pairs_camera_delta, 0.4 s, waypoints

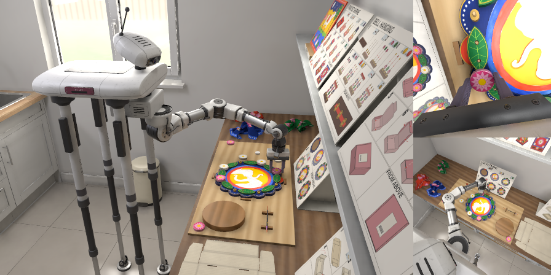R 370 174 1856, 2 91 42, -100 -1 6, 49. Base. Camera 1005, -2 -90 -43

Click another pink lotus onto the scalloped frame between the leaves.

position x=-1 y=-2 z=-1 rotation rx=+0.0 ry=-0.2 rz=+0.2 grip=-10 | base forward=+0 left=+0 turn_left=+0.0
